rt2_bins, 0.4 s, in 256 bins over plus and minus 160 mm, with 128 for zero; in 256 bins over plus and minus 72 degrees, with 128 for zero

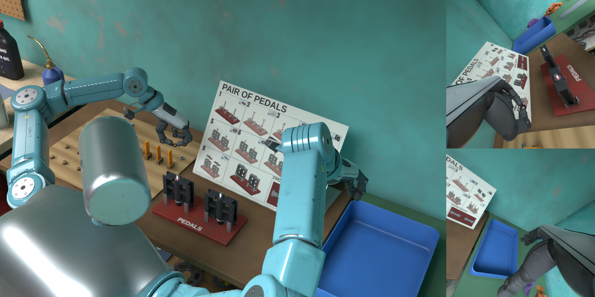R 422 -340 361, 0 0 -100, 97 -26 0, 96, tips 15 -12 123, 21 106 124, 4 106 125. L 545 229 148, 0 1 -100, -56 83 0, 3, tips 18 -33 106, 18 -58 108, 7 -44 66. Base. Camera -293 -671 1067, 61 52 -60, 66 -75 1

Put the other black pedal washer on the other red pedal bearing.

0 128 128 128 128 128 128 0 128 128 128 128 128 128 128 128 128 94 79 127 127 128 136 255 128 128 128 128 128 128 128 128 127 128 128 128
